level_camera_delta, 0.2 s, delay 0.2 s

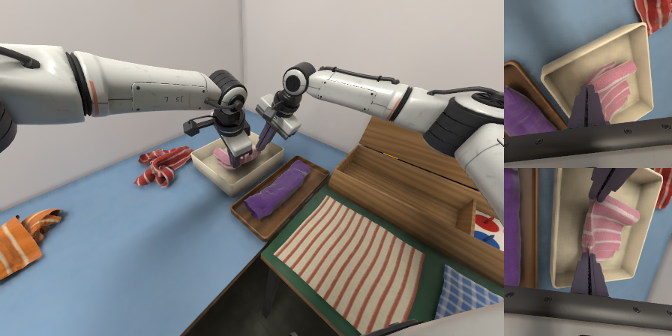R 30 364 517, -31 91 27, -65 -41 64, 2. L -53 364 432, -2 94 35, -49 -31 81, 2. Base. Head -15 42. Camera 438, 0 67 74, 100 0 0

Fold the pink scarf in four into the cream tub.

R505515495495500493498 L505515495498500497498 B500500500 E500500
